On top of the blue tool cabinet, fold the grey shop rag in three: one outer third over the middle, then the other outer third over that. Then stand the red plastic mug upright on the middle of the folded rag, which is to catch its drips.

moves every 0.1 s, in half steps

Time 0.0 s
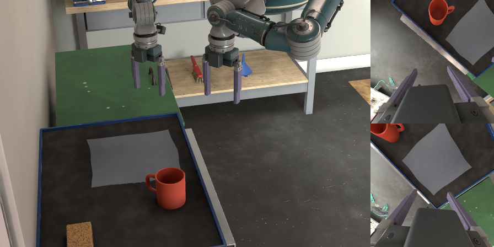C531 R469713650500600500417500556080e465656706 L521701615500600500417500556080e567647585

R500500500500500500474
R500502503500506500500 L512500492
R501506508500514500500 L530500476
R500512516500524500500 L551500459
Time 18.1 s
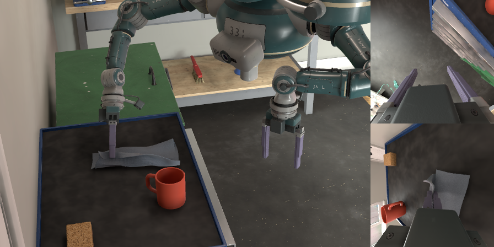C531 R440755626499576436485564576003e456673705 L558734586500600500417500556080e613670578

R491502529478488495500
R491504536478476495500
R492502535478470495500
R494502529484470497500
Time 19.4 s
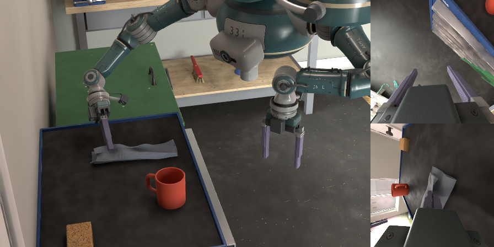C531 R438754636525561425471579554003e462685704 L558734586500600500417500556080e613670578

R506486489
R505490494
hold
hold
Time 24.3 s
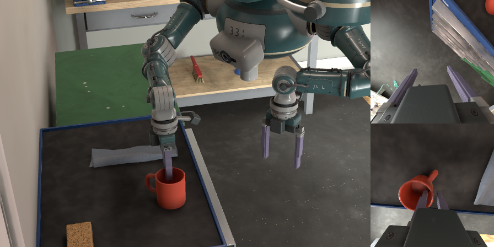C531 R483746590501600500481500598023e478680645 L558734586500600500417500556080e613670578

hold
R500500500500500500494
hold
R500500500500500500497
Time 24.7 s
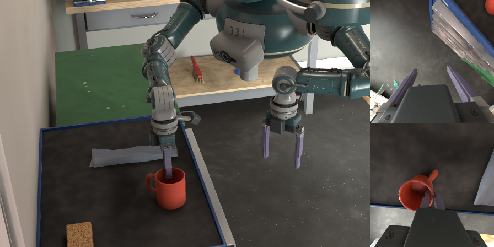C531 R483746590501600500481500598011e478680645 L558734586500600500417500556080e613670578

hold
R500500500500500500497
hold
hold
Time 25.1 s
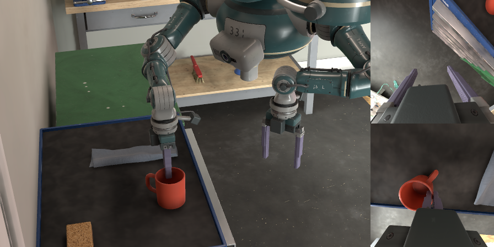C531 R483746590501600500481500598005e478680645 L558734586500600500417500556080e613670578

hold
hold
R499502502502500501504
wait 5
R496478507
R493454515
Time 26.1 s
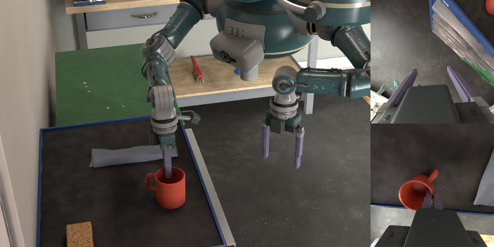C531 R483745591500600500481500598005e477680646 L558734586500600500417500556080e613670578

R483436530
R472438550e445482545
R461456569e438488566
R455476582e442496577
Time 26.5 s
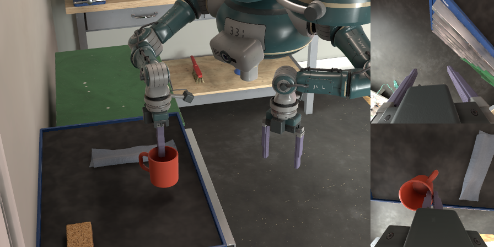C531 R477733600500600500481500598005e467677654 L558734586500600500417500556080e613670578

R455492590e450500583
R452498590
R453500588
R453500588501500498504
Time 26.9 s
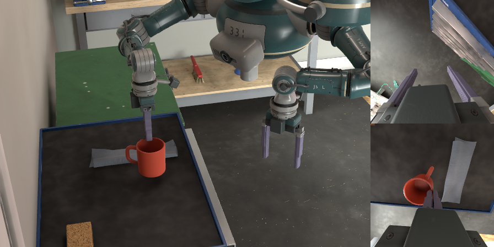C531 R468732618500600500481500598000e457676672 L558734586500600500417500556080e613670578

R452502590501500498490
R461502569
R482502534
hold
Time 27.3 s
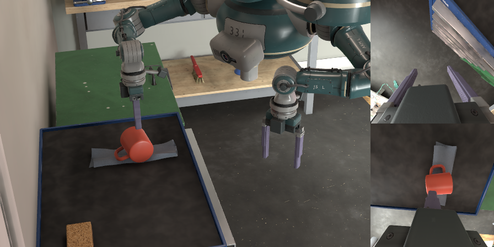C531 R461732631501600500481500598000e454674687 L558734586500600500417500556080e613670578

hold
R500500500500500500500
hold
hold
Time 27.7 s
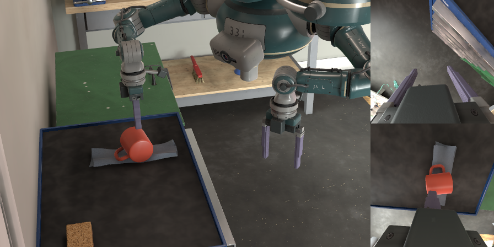C531 R461732631501600500481500598000e454674687 L558734586500600500417500556080e613670578

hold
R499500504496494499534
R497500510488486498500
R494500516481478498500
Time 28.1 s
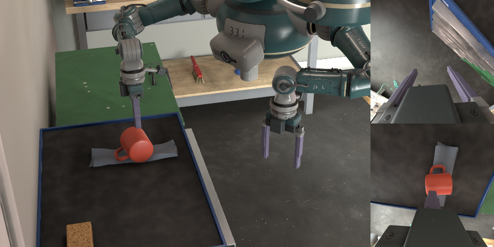C531 R460732633502600495474506597000e454673690 L558734586500600500417500556080e613670578

R493500518477474497500
R493500521477472497500
R495500522477470497500
R496498520477470497500
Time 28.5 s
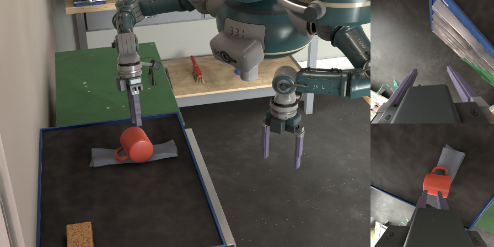C531 R459732637507598479456522587029e454668703 L558734586500600500417500556080e613670578

R496498520475472495500
R496498520477472494500
R495498522477470497500
R495498522477470497500
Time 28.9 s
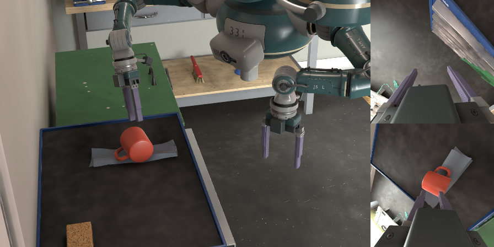C531 R458732641516592465440537571034e457660713 L558734586500600500417500556080e613670578

R495498522477472497500
R496498520477472497500
R496498520477472497500
R497500523477470497500
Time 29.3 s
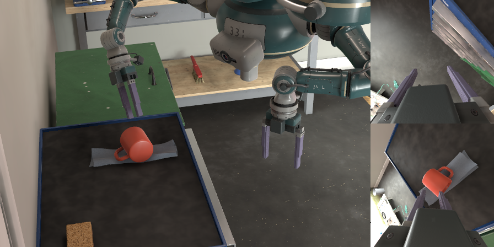C531 R458731646526585455430549552034e459655718 L558734586500600500417500556080e613670578

R497500523475470495500
R499504520475470495500
R499506517477470497500
R500510516476470498500
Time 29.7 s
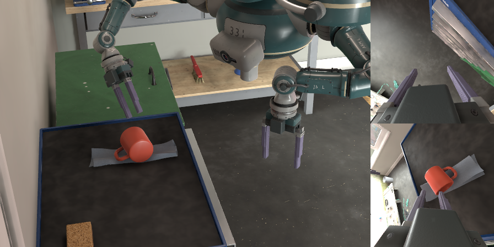C531 R457732650538576448423558527034e459655719 L558734586500600500417500556080e613670578

R500512513474470497500
R501518511475470495500
R501520508477470497500
R502524507476470498500
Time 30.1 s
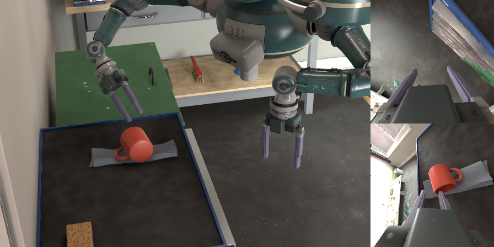C531 R457735652550567445422562504034e458661716 L558734586500600500417500556080e613670578

R502526507476472498500
R503526505478474498500
R501526506481476498500
R499522504483478499500
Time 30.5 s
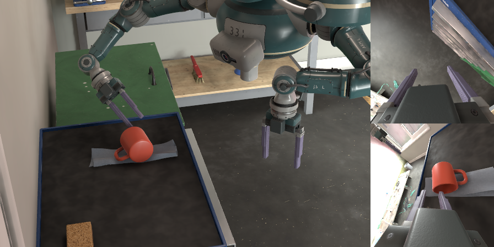C531 R457741653563555446425562477034e457672708 L558734586500600500417500556080e613670578

R502516504487484500500
R500508503493492499500
R499504502
hold
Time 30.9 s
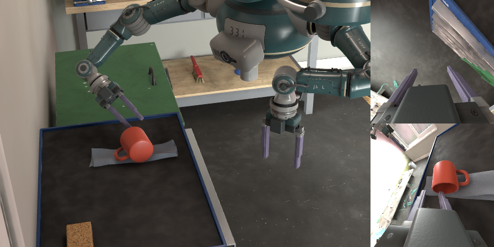C531 R457743653567552447427561469034e458677704 L558734586500600500417500556080e613670578

hold
R506504492
R513506485
R519510477
R520512472
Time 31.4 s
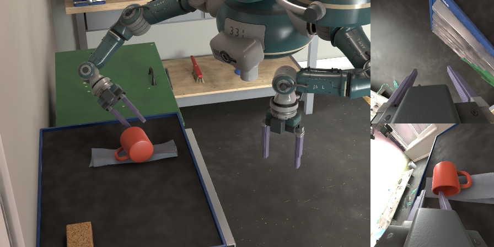C531 R460744651566553447427561470034e458678704 L558734586500600500417500556080e613670578

R521514471503500500500
R520512475
R515508481
R510506488
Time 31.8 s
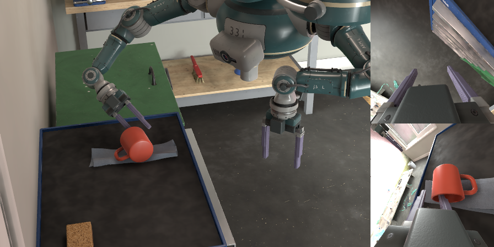C531 R464746646567553448427562470034e458679703 L558734586500600500417500556080e613670578

hold
hold
R500500500
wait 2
R500500500500500500493
hold
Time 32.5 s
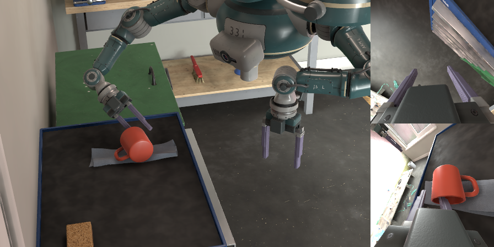C531 R464747645566553447427562470034e458679703 L558734586500600500417500556080e613670578

hold
R500500500500500500493
hold
R500500500500500500493
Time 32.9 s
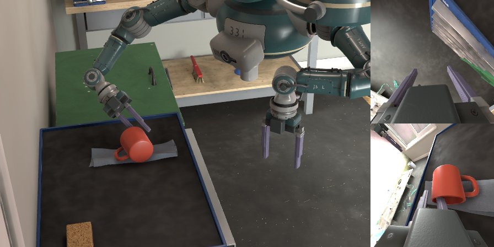C531 R464747645566553447427562470021e458679703 L558734586500600500417500556080e613670578

hold
R500500500500500500495
hold
R500500500500500500497
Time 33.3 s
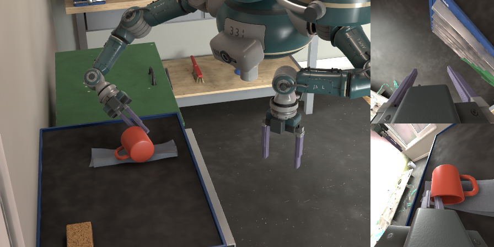C531 R464747645566553447427562470009e458679703 L558734586500600500417500556080e613670578

hold
hold
R500500500500500500497
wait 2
R500484500505496504500
